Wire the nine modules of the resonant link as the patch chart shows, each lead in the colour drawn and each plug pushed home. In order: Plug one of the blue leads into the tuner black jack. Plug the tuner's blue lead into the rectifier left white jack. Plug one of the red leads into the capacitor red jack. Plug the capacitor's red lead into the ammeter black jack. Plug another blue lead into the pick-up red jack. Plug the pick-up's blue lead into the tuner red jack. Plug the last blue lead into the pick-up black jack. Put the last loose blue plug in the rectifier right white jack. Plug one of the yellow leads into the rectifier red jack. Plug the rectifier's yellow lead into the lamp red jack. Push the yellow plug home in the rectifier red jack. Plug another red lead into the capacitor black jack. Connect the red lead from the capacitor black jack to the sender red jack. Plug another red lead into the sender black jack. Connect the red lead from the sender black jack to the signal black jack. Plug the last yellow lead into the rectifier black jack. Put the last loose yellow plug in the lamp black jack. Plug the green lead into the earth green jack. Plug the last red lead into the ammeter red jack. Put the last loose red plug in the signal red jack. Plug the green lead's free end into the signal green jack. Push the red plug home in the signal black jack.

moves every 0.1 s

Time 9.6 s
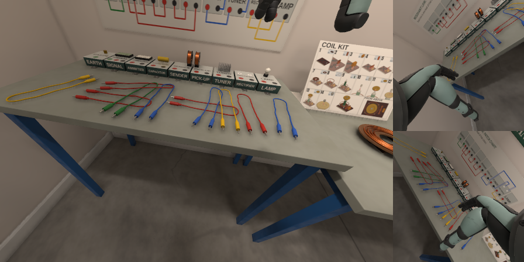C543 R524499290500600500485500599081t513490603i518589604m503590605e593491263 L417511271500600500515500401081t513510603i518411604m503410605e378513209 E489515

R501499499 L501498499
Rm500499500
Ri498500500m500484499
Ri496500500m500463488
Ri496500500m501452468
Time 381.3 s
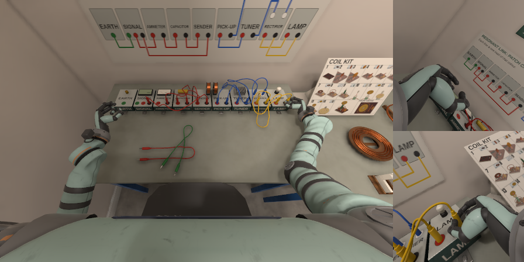C559 R622632372434532568572500570003t518528590i516548592m505538552e586610272 L430595334566500575575500434012t515477590i514443591m505463562e410616216 E500555

Rt500498499i499502499
Rt499494500i499507499m500499502
Rt497492502i499509500m500499505
Rt497495501i499507500m500498506
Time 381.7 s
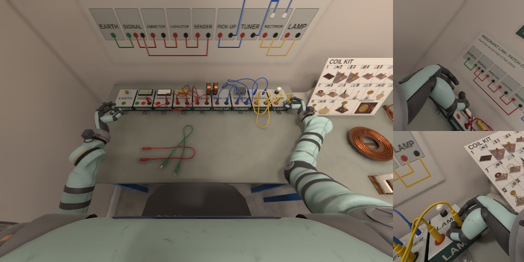C559 R622633372434532568572500570012t517521590i515556591m505537555e586610272 L430595334566500575575500434012t515477590i514443591m505463562e410616215 E500555

Rt497500501i499502501m500499506
R500498498m500500505
R502497496i500499500
R505495494m500500502
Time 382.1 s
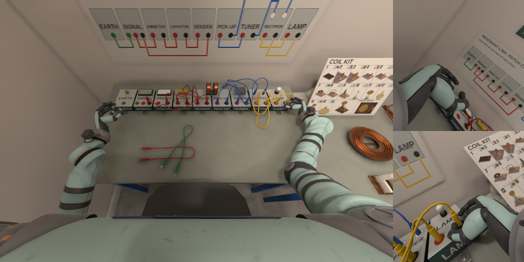C559 R622632371434532568572500570011t515522591i514556592m505537561e586610271 L430595334566500575575500434012t515477590i514443591m505463562e410616215 E500555

R510491489
R514487483m500500501e504503492
R514483479
R512478476
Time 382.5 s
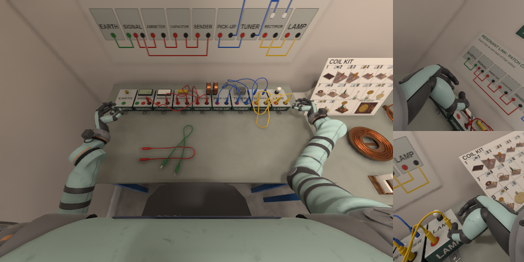C559 R628626364434532568572500569011t515523591i514556591m505536562e588612267 L430595334566500575575500434012t515477590i514443591m505463562e410616215 E500555

R511473473
R508470472500499500500
R501470472500498500500
R494472472500496500500
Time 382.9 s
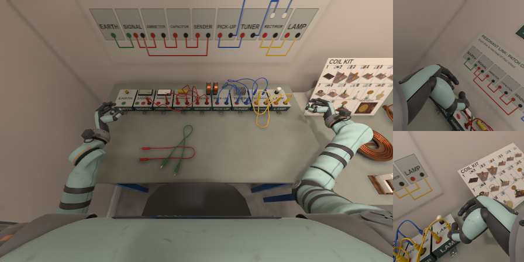C559 R630614352433533567571500570011t515523591i514556591m505536562e590615257 L430595334566500575575501434012t515477590i514443591m505463562e410616216 E500555

R484473473501492500500
R475475473501489500500e503505480
R469476473500487500500e503504480
R465476474500485500500e506502479
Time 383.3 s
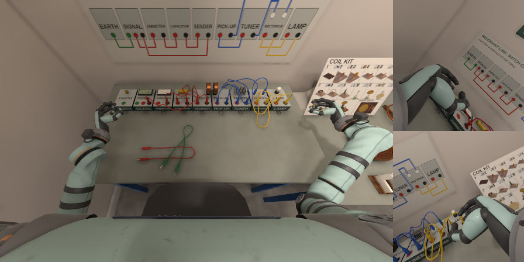C559 R618604340424533556559500581011t515523591i514556591m505536562e591617248 L430595334566500575575500434012t515477590i514443591m505463562e410616216 E500555

R466477476500486500500e507500480
R469480477500487500500e508499482
R477485482500490500500e507498487
R485490489500493500500e505498493
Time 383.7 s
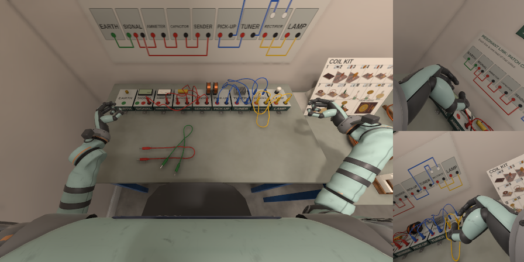C559 R606596331417534543546500589011t515523591i514556591m505536562e594617240 L430595334566500575575501434012t515477590i514443591m505463562e410616216 E500555

R492494495
R498497498500498500500
hold
hold
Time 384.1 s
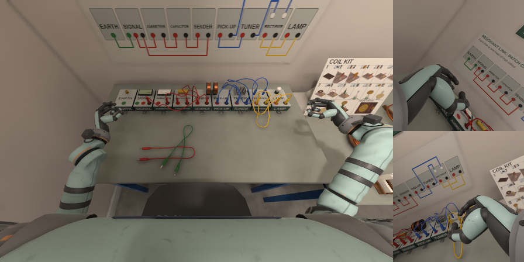C559 R605596330415535541544500590011t515523591i514556591m505536562e595617239 L430595334566500575575500434012t515477590i514443591m505463562e410616216 E500555

B500499500
B497494500
B493484500
B488473500
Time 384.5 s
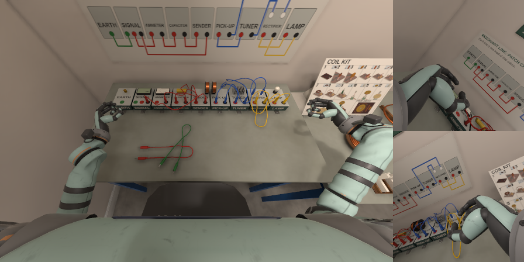C560 R606595330416535541543500590011t515523591i514556591m505536562e596617238 L431596333566500575575500434012t515477590i514443591m505463562e411616215 E500555

R506501497 B483463500
B479454500
B476448500
B474445499
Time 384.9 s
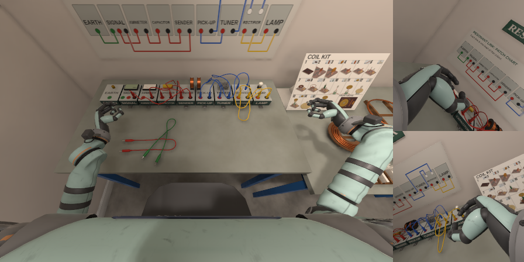C559 R605596330415534541544500590011t515523591i514556591m505536562e592617240 L430595334566500575575501434012t515477590i514443591m505463562e407616217 E500555

B474443499
B475444500
B476447500
B478453500
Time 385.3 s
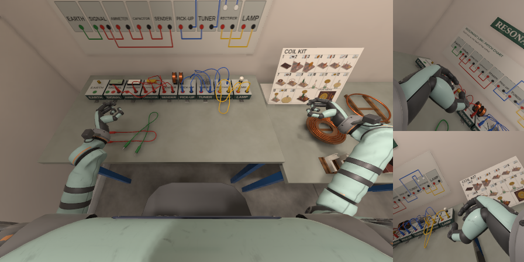C559 R605596331415534541543500590011t515523591i514556591m505536562e591617240 L430595334566500575575501434012t515477590i514443591m505463562e406616217 E500555

B482461500
B487470500
B492481500
hold
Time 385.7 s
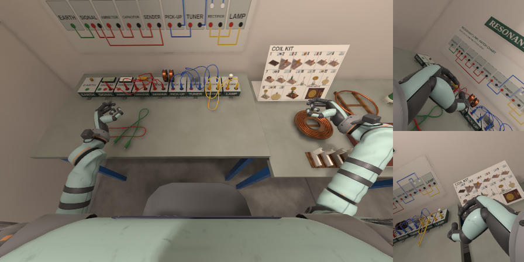C559 R604596331415534541543500590011t515523591i514556591m505536562e592617240 L429595334566500575575501434012t515477590i514443591m505463562e407616217 E500555

R496498502500500500500
hold
hold
hold
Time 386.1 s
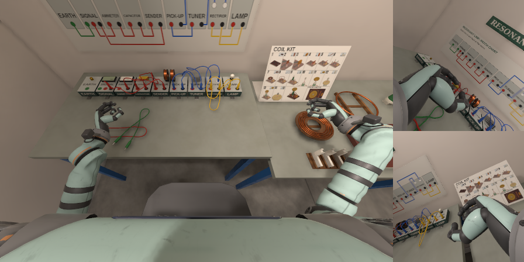C559 R605596330415534541543500590011t515523591i514556591m505536562e595617239 L430595334566500575575500434012t515477590i514443591m505463562e411616215 E500555

hold
hold
hold
hold
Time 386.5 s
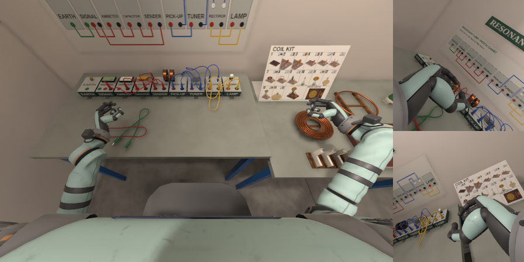C559 R605596330415534541543500590011t515523591i514556591m505536562e595617239 L430595334566500575575501434012t515477590i514443591m505463562e410616216 E500555

L500500500
L503502502497501500500
L507507505492503500500
L511514508487504501500
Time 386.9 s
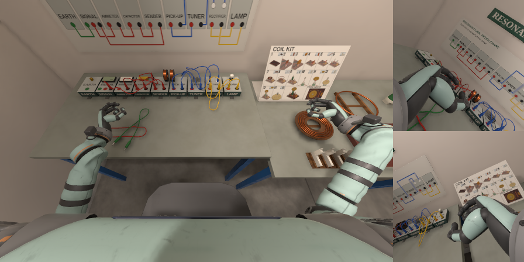C559 R605596330415534541544500590011t515523591i514556591m505536562e595617239 L432598336568506573573495432012t515477590i514443591m505463562e408616218 E500555

L514521509481505502500
L515528508476506504500e476490525
L514532504472506508500e471486529
L509535498470506512500e470483532
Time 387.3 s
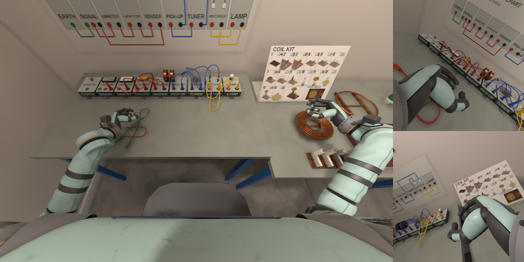C559 R605596330415534541544500590011t515523591i514556591m505536562e595617239 L439613338571538559569476432012t515477590i514443591m505463562e399612228 E500555

L500535492468505517500e470479534
L490531487468503522500e470475536
L478524483470502527500e472471535
L467516481473501529500e475469532
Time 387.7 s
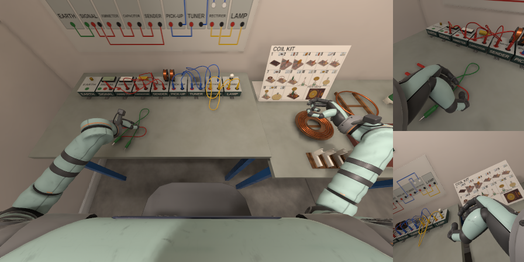C559 R605596330415534541544500590011t515523591i514556591m505536562e595617239 L432627331552580530576472442012t515477590i514443591m505463562e387602242 E500555

L461506482476500530500e479469528
L459497485480500529500e483471525
L461491488485500526500e486474520
L466488491488500522500e489479516
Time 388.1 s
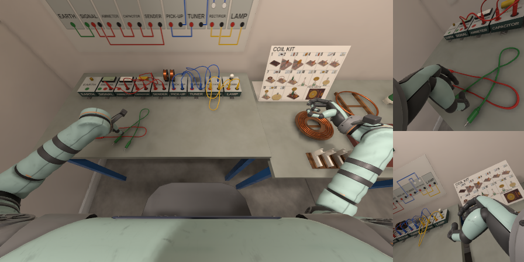C559 R605596330415534541544500590011t515523591i514556591m505536562e595617239 L414627325514599506584491447012t515477590i514443591m505463562e379589252 E500555

L474487494492500517500e494484512
L484491497495500511500e497490507
L493495498498500505500
hold
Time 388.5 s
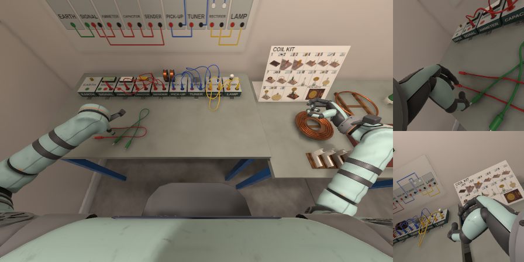C559 R605596330415534541544500590011t515523591i514556591m505536562e595617239 L407625324500600500585500447012t515477590i514443591m505463562e377585255 E500555

hold
hold
L500506499500498500500
L500513499500495500500
L500520498500492500500
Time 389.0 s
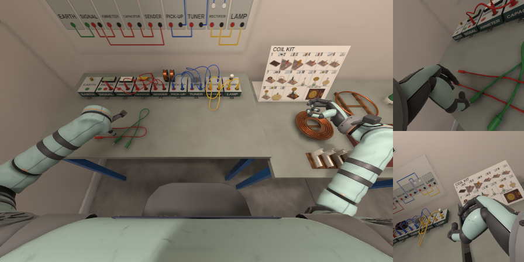C559 R605596330415534541544500590011t515523591i514556591m505536562e595617239 L407628323500600500587500450012t515477590i514443591m505463562e378586255 E500555

L499526497500490500500
L499528497500490500500
L500527498500491501500
L500521498500494501500
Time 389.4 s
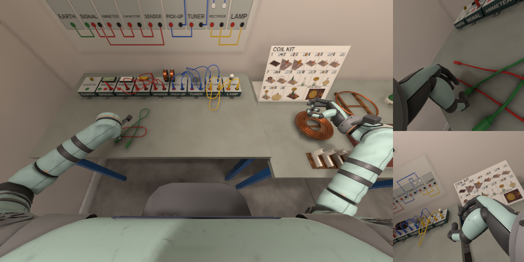C559 R605596330415534541544500590011t515523591i514556591m505536562e595617239 L407640323500600500593500464012t515477590i514443591m505463562e383594255 E500555

L499515498
L499510499
L500506499
L500503499
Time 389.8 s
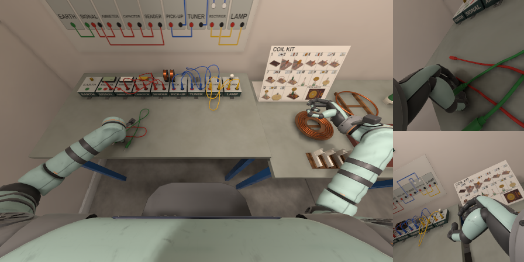C559 R605596330415534541544500590011t515523591i514556591m505536562e595617239 L407646323499600499594500466012t515477590i514443591m505463562e384595255 E500555

L500500499
hold
Lt500498501i500502501
Lt500496501i500504501
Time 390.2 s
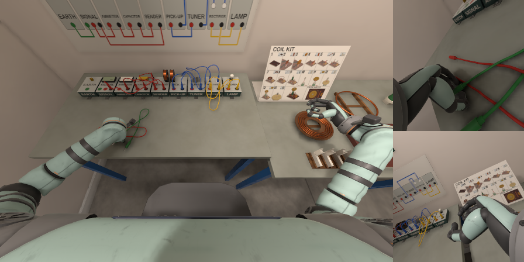C559 R605596330415534541544500590011t515523591i514556591m505536562e595617239 L407646323499600500594500466011t515477590i514444591m505463562e384596255 E500555

Lt500496500
Li500505501
Lt500498500i501505500
Li501505500
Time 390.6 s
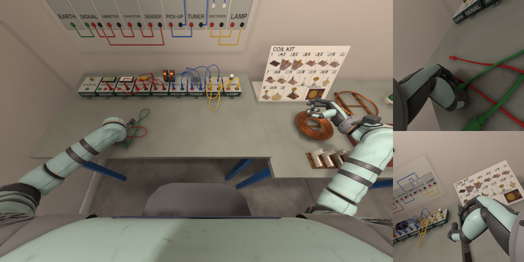C559 R605596330415534541544500590011t515523591i514556591m505536562e595617239 L407646323499600500594500466004t515473590i515449591m505463562e384595255 E500555

Lt500498500i501505500
Lt501495497i501506497m500500499
Lt502487492i503513492m500500497
Lt503480487i504518486
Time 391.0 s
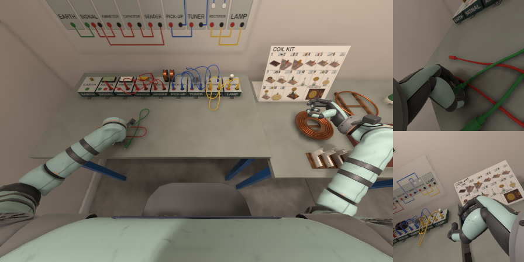C559 R605596330415534541544500590011t515523591i514556591m505536562e595617239 L407646323499600500594500466001t515471589i515452591m505463561e384596255 E500555

Lt502482489i504517488m500500497
Lt502481490i504518488m500500497
hold
Li504519487m500500497
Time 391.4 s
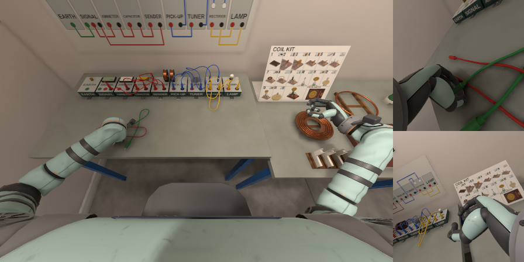C559 R605596330415534541544500590011t515523591i514556591m505536562e595617239 L407646323499600500594500465000t515469589i516453591m505463557e384596255 E500555

hold
hold
L500494499m500500498
L500488499
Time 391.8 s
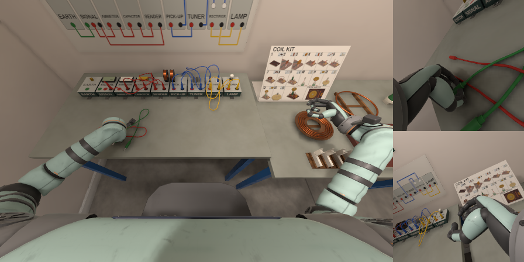C559 R605596330415534541544500590011t515523591i514556591m505536562e595617239 L407645323499600500594500466000t514469589i516453591m505463555e384595255 E500555

L500480500e496494503
L501472501501500499500i504519485m500499498
L503464504503502498500
L505460507505504498500
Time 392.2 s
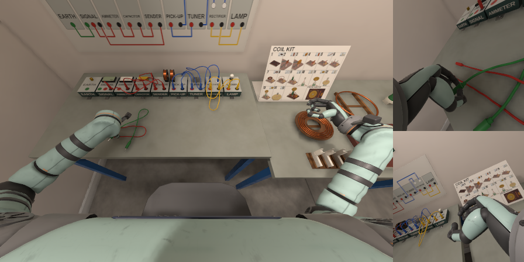C559 R605596330415534541544500590011t515523591i514556591m505536562e595617239 L407634324501600502593500464000t514469589i516453591m506462553e382592256 E500555

L508457512507506497500
L510455516509507496500
L511454517511508496500
L512454517511508496500
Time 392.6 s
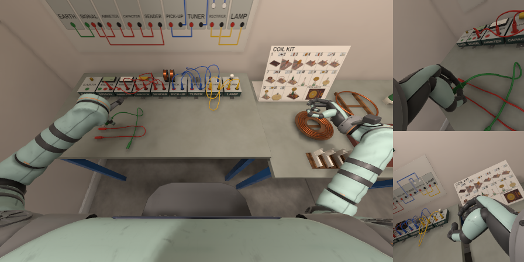C559 R605596330415534541544500590011t515523591i514556591m505536562e595617239 L412614331507599515589500455000t514469589i516453591m506462553e380587259 E500555

L512454517511508496500
L512454517511509496500
L511454517511509496500
L510454516512508496500
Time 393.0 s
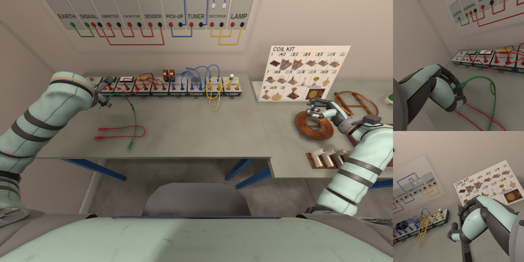C559 R605596330415534541544500590011t515523591i514556591m505536562e595617239 L417594339516594529583503444000t514469589i516453591m506462553e379581265 E500555

L509453514512508495500
L508452512511507495500e501492511
L506451508511507496500e501492511
L504450506511506496500e499490509
